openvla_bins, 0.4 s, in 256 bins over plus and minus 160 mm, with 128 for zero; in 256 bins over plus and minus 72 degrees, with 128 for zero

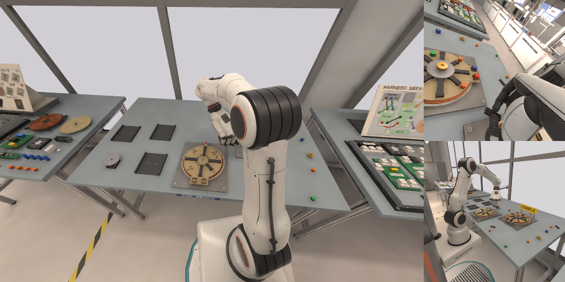R 85 9 744, 1 67 74, 68 54 -50, 1, tips 24 50 154, 26 81 157, 9 64 89, -15 61 80, -31 59 73. Base. Head -8 47. Camera 631, 0 -68 -73

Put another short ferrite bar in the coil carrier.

67 167 125 128 133 134 0 128 128 128 128 128 128 128 128 128 128 128 128 128 128 128 128 128 128 128 128
